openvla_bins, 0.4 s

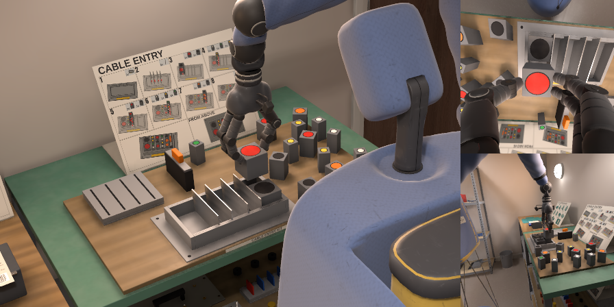R 48 -13 1794, 4 85 52, -86 29 -41, 53, tips 0 -38 176, 15 38 178, -15 38 178. Camera 1972, -7 -85 -53

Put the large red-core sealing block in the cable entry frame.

127 136 133 128 128 128 65 128 128 128 128 128 128 128 128 128
